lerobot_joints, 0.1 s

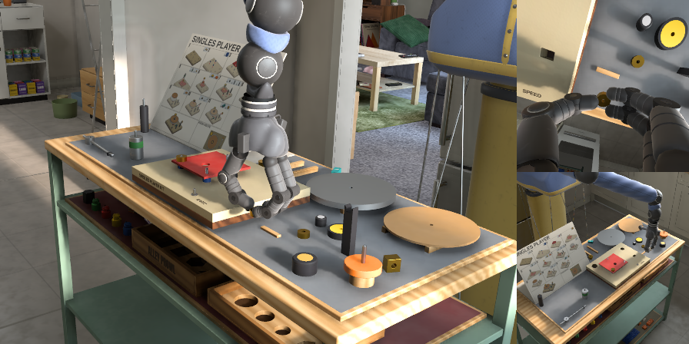R joints 98 10 -122 78 -61 14 54, 864 11 63, 0 0 -100, -27 96 0, 11, tips 0 -18 158, 15 15 161, -15 15 161. Torso joints 814. Base. Camera 1512 808 500, -60 -73 -33, -78 62 3
{"j1.pos": 97.7, "j2.pos": 9.6, "j3.pos": -122.3, "j4.pos": 77.7, "j5.pos": -61.2, "j6.pos": 13.5, "j7.pos": 53.9, "grip.pos": 7, "thumb_x.pos": 0.0, "thumb_y.pos": -18.4, "thumb_z.pos": 158.4, "index_x.pos": 15.2, "index_y.pos": 14.6, "index_z.pos": 160.6, "middle_x.pos": -15.2, "middle_y.pos": 14.9, "middle_z.pos": 160.6, "t1.pos": 814.1, "forward.pos": 0.0, "left.pos": 0.0, "turn_left.pos": 0.0}

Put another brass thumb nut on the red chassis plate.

{"j1.pos": 99.6, "j2.pos": 9.8, "j3.pos": -124.7, "j4.pos": 79.1, "j5.pos": -59.3, "j6.pos": 15.1, "j7.pos": 45.5, "grip.pos": 0, "thumb_x.pos": 0.0, "thumb_y.pos": -10.1, "thumb_z.pos": 154.2, "index_x.pos": 15.2, "index_y.pos": 7.0, "index_z.pos": 156.4, "middle_x.pos": -15.2, "middle_y.pos": 7.3, "middle_z.pos": 156.6, "t1.pos": 812.0, "forward.pos": 0.0, "left.pos": 0.0, "turn_left.pos": 0.0}
